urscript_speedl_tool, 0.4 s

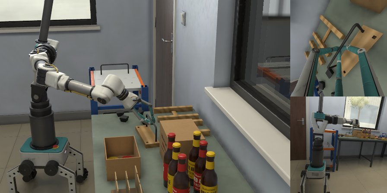R 31 774 1779, 66 73 18, -71 68 -18, 0, tips 0 -3 200, 5 4 199, -4 4 200. Base. Camera 1620, 0 34 94, 100 1 0

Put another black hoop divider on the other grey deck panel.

speedl(in_tool([-0.104, -0.048, -0.071, 0.01, -0.20, -0.21]), a=5)
rq_move(240)
set_thumb([0.000, 0.000, 0.000])
set_index([0.000, 0.000, 0.000])
set_middle([0.000, 0.000, 0.000])
set_base([0.000, 0.000, 0.000])
